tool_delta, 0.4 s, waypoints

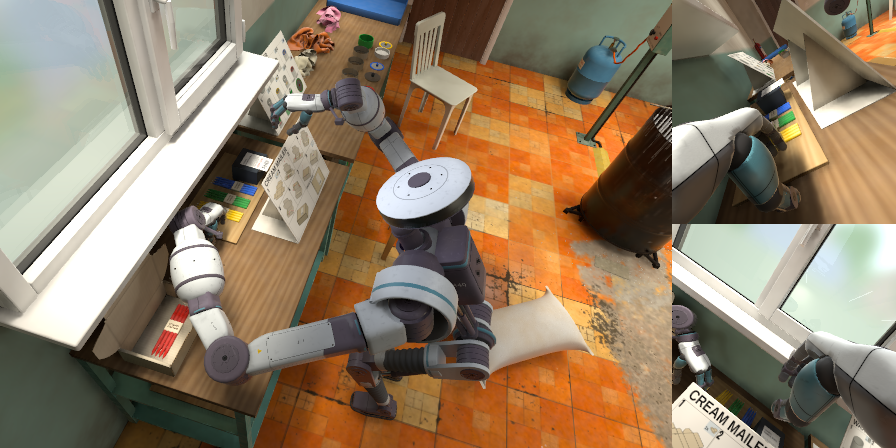R -53 933 1171, -42 91 5, -90 -42 9, 31, tips 22 32 153, 30 84 155, 6 84 155. L -266 1260 962, 3 99 12, -17 13 -98, 66, tips 21 -14 153, 30 -101 155, 6 -101 155. Base. Camera 1328, 10 77 63, 99 -13 0

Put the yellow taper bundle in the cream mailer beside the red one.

R500500500500500500499t500500500m500500500 L467421516492500510501t500500500i500500500m500500500
